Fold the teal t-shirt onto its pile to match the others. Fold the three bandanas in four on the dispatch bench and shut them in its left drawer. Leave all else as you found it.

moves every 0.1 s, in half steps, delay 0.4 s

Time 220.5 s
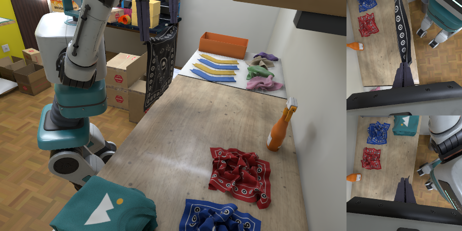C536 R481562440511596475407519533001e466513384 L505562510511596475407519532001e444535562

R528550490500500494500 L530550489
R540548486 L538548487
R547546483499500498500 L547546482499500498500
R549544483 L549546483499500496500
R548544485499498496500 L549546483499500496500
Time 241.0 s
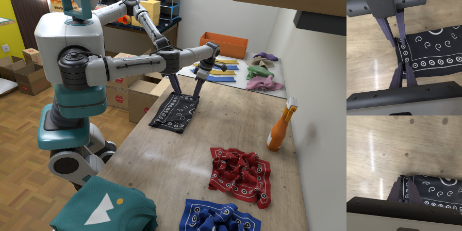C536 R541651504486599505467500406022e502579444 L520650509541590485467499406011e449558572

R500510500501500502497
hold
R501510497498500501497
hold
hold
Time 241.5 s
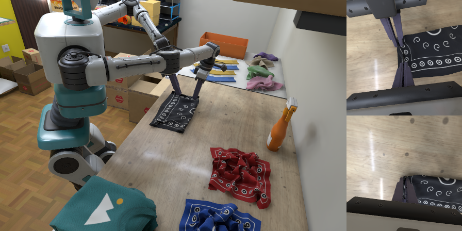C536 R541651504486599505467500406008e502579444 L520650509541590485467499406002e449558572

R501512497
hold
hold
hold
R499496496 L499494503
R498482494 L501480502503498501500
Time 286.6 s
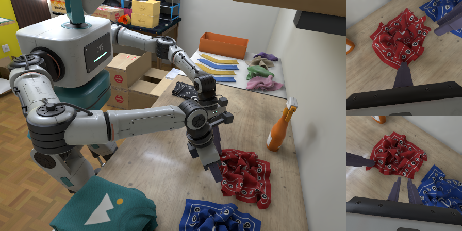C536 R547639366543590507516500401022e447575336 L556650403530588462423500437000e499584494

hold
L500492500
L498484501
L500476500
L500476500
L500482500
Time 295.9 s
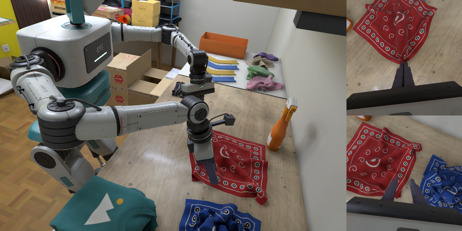C536 R545642368537593498492500400040e451574339 L539643437515595471412500453002e502579526

R499520503501510502500
hold
R500502500
hold
hold
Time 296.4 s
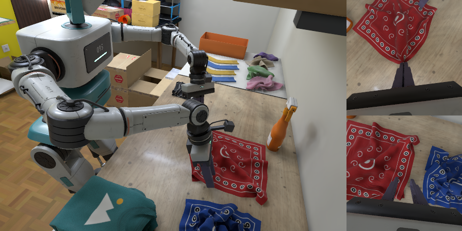C536 R544648369533594493478501402040e453575341 L540643437515595471412500453002e502579526

hold
R500506500
R500510500
R500512500
R500510500
R500512500
R500516500
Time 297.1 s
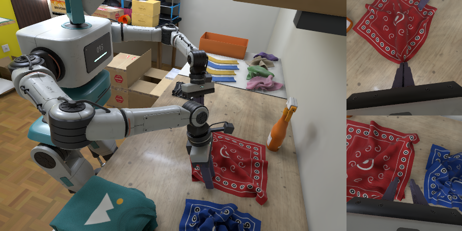C536 R544650369533594493477501403040e454576342 L539643437515595471412500453002e502579526

hold
hold
R497514499
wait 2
R497514499499500503491
hold
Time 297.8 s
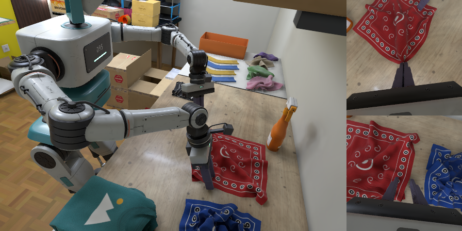C536 R544650369534594493477501403040e454577342 L539642437515595471412500453002e502579526

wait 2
R497514497496500501491
hold
R496514495499500503491
hold
R496514495499502503493
hold
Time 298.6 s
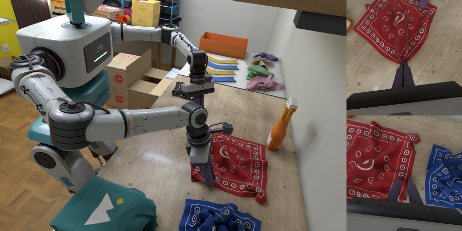C536 R544650369535594493477501403024e454577342 L539642437515595471412500453002e502579527

R496514495497500503497
hold
R496514495499500503497
hold
hold
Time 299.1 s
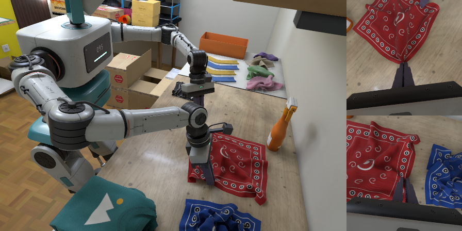C536 R544650369535594493476501403002e454577341 L539642437515595471412500453002e502579527

hold
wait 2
R496498495 L495500504
R494484496 L489500506
R494464502499500503500 L484498510500502500500
R491450505 L479496512
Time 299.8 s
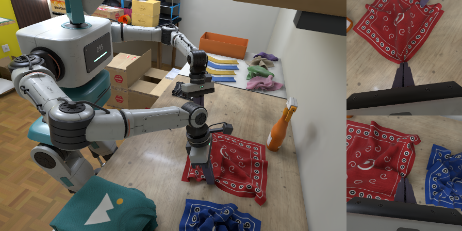C536 R544650369535594493477501403002e454576342 L539642437515595471412500453002e502579526

R490448508499500503500 L477498512
R486454509 L479498512
R483462512 L482498509
R483472512 L486498507
R490486508
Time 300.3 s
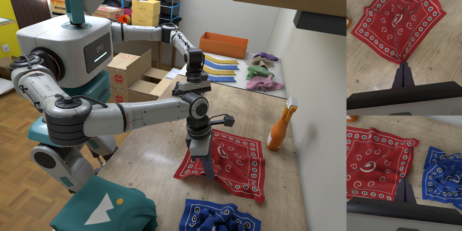C536 R542642369533594492477500403002e453573341 L535642440515595471411500453002e502579530

hold
R500500500
hold
hold
hold
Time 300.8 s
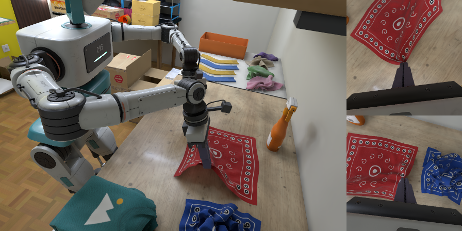C536 R539634372532594492476499403002e452570341 L532642441515595471411500453002e501579533

R509514497
R518530491499500498500
R522542490
R522544490501500497500
R519542489
R514536491499500498500
R507522495
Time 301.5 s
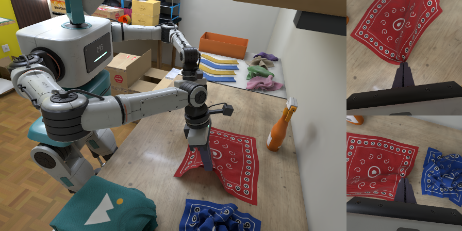C536 R541637371532594492476499403002e453571341 L532642441515595471411500453002e501579533

hold
hold
hold
hold
hold
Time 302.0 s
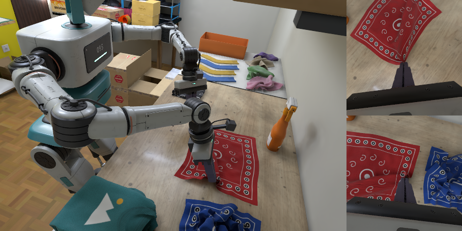C536 R545647369533594492476500403002e455576343 L532642441515595471411500454002e501579533

R500500500500500500540
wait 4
R500500500
hold
hold
R496484501500494500500
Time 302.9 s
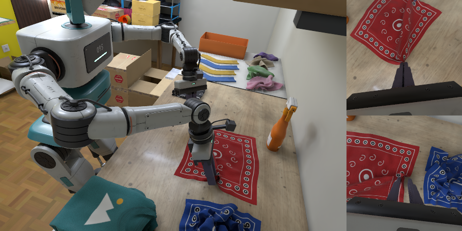C536 R545647369534594492476500403036e455576342 L532642441515595471411500454002e501579533

R492466503500488500500
R483458506500482500500
R474464509501478502500
R463478511499474503500
R454492514499472504500
R450504513499472504500
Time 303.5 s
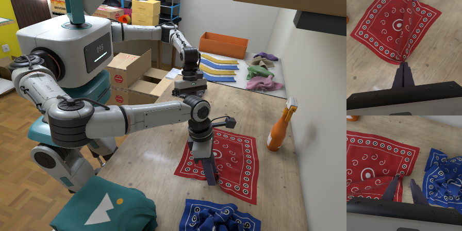C536 R544644369534594493481500402042e454574341 L532642441515595471411500454002e501579533

R450506513501474504500e464496477
R448508514501474504500
R450506513501474502500
R459506510499478503500
R473504507499486503500
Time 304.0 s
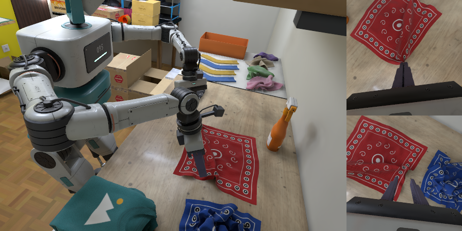C536 R532639373532595502507499400042e444572334 L532642441515595471411500454002e501579533

R487502505501492502500
hold
R500500500
hold
hold
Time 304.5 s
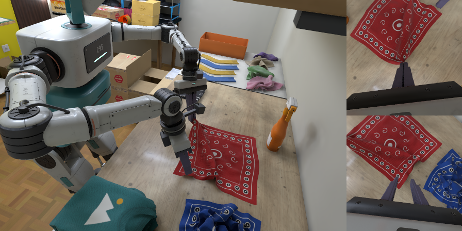C536 R522640375530595507525499403042e438573331 L532642441515595471411500453002e501579533

R498506505500498500500
R497512510500494500500
R496518514501490502500
R497522516501488502500
R496524514500492500500
R498524511500494500500
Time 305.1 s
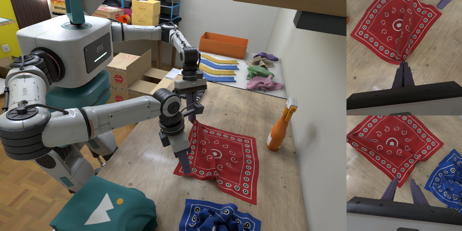C536 R521641376530595508528500404042e438574331 L532642441515595471411500454002e501579533

R498522507
R499522503
hold
hold
R500500500
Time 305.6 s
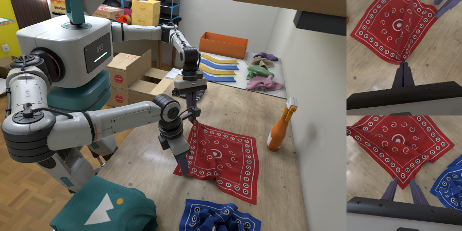C536 R521647380528595511535500406042e439576331 L532642441515595471411500454002e501579533

R500500500
hold
R500504500
R500508500
R500512500
R500512500
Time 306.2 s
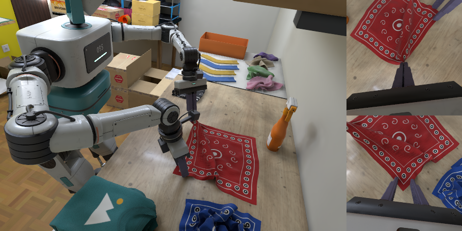C536 R520649380528595511535500406042e439577331 L532642441515595471411500454002e501579533

R500516500
hold
hold
R500514500
hold
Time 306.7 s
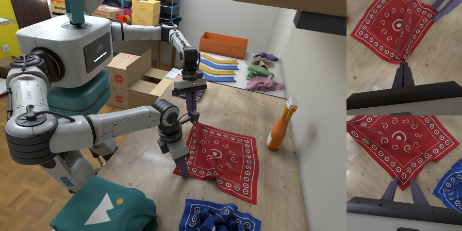C536 R521650380529595511535500406042e439577331 L532642441515595471411500454002e501579533

hold
R497514499500500500491
hold
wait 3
R497512499499500503491
hold
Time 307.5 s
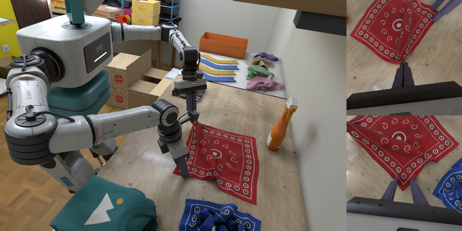C536 R521650380529595511535500406042e439577331 L532642441515595471411500454002e501579533

R497512499501500502491
hold
R497512499501500502493
hold
R497512499499500503496
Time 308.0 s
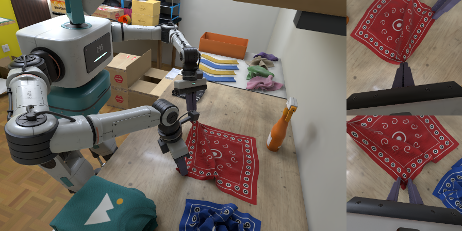C536 R521650380529595511535500406017e439577331 L532642441515595471411500454002e501579533

hold
R497512499501500502497
hold
hold
hold
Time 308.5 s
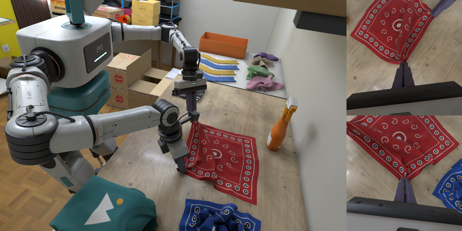C536 R521650380529595511535500406002e439577331 L532642441515595471411500454002e501579533

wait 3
R494506500 L501492502502500499500
R489496504499502503500 L501482504503498501500
R485482505 L502472506503498501500
R484468508 L501466508503498501500
R478456510500502500500 L495458510503496501500e498470501
R474448511500504500500 L493452515
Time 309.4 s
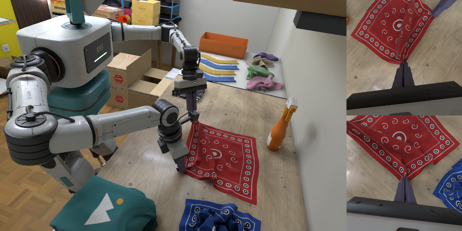C536 R520650380528595511535500406002e439577331 L532641442515595472412500453002e501578533

R472440516498504501500 L486446520
R469436519 L481444524502500499500
R469434521 L478440527
R470434523501502502500 L476440528
R471432527e499468504 L476440528
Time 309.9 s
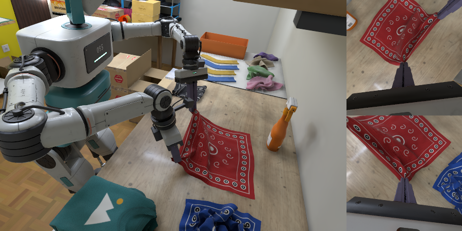C536 R514639383529595510533500406002e436574330 L531629444515595473413500451002e500572534

R472434529e503464508 L476440528
R471434527 L476438528
R473434526 L476438528
R474432528 L476440528
R472432529 L476440528e483468519
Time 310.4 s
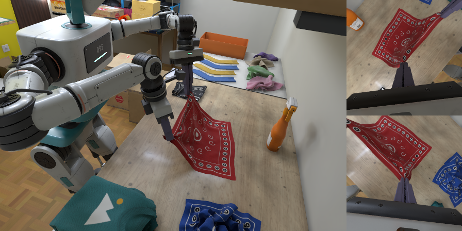C536 R506621390529595510531500405002e435567330 L524613451515595474413501451002e498565540

R472432529 L476440528
R472432529 L474440528
R473434531e507460519 L474440528501500504500
R473434531501500502500e505456521 L475440530502500506500
R471434531501500504500e509458525 L475440530
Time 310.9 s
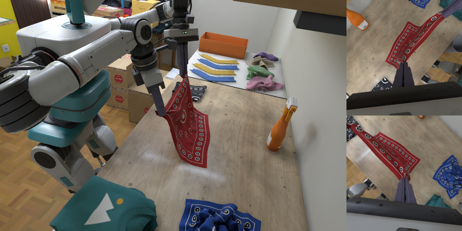C536 R499602398529595509531500405002e436558333 L518596458515595474413501451002e494558545

R471436533502500506500e509462526 L474442528503500503500
R471436533502498506500e510462528 L475442530502500506500
R473436533502500506500e509460531 L475442530502500506500
R471436533502500506500 L475442530502500506500e474460509
R471438533501500504500 L474446528e464452513
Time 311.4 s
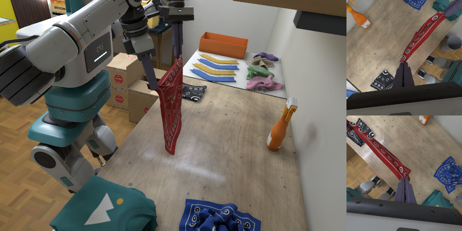C536 R490582407526596510531501405002e438546340 L510578467513596475413499451002e489549549

R471448531501500504500 L471454527501500504500e465458514
R471460531501500504500 L471466527501500504500e475474513
R471472527501500504500 L474476524501500504500
R473482524501500504500 L476486521
R477492519 L478492516501500502500
